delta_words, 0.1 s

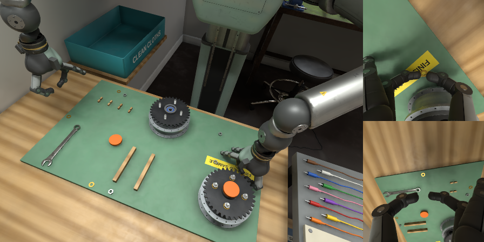R -359 480 509, 0 100 0, 41 0 91, 17, tips 0 -18 129, 23 103 129, 0 17 131, -23 103 129. L 267 613 301, 0 100 1, 40 1 -92, 9, tips 0 14 129, 23 -98 133, 0 -12 130, -23 -98 133. Base. Camera 626, 8 76 65, 99 -10 0

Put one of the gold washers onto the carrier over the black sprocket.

R right 0 open 1t500500500i500501499m500500500r500501500 L right 1 near 1 tipaway 0 close 9t500497499i500505504m500504498r500505504 B500500500
